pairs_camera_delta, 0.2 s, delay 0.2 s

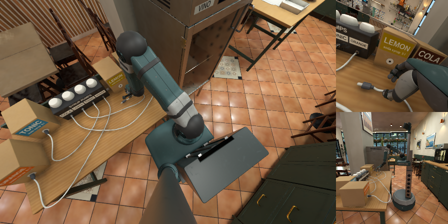R -316 -140 901, -34 42 84, -41 -87 27, 31, tips 15 24 124, 23 70 125, 6 70 126. Base. Camera 1644, 0 -39 -92

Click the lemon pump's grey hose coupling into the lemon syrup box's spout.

position x=-14 y=+10 z=+5 rotation rx=+0.0 ry=+0.0 rz=-2.7 grip=+1 thumb thumb_x=+0 thumb_y=-1 thumb_z=+0 index index_x=+0 index_y=+0 index_z=+0 middle middle_x=+0 middle_y=+1 middle_z=+0 | base forward=+0 left=+0 turn_left=+0.0
